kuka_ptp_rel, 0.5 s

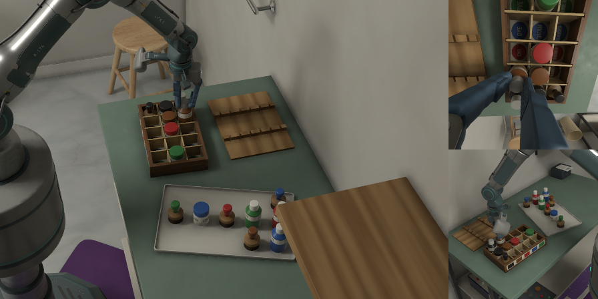R joints -3 47 95 0 39 -50, 618 35 110, -1 0 -100, -80 60 1, 23. Torso joints 277. Base. Camera -156 -1238 1432, 42 56 -72, 82 -57 4

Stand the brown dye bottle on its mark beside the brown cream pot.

PTP_REL {A1 0.00, A2 1.38, A3 -0.13, A4 0.00, A5 -1.26, A6 -0.01}
GRIP(18.6)
